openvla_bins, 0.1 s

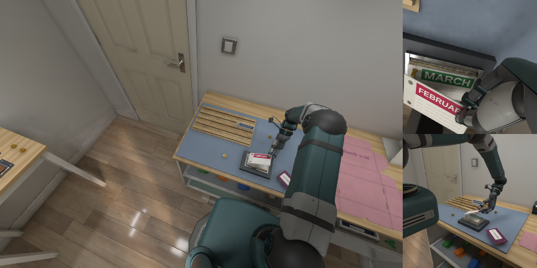R 355 117 833, -64 74 -22, 37 54 75, 0, tips 16 41 124, 22 52 125, 4 51 125. Base. Head 26 57. Camera 875, 0 -54 -84

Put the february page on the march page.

127 128 130 132 130 127 0 128 128 128 128 128 128 128 128 128 128 128 128 128 128
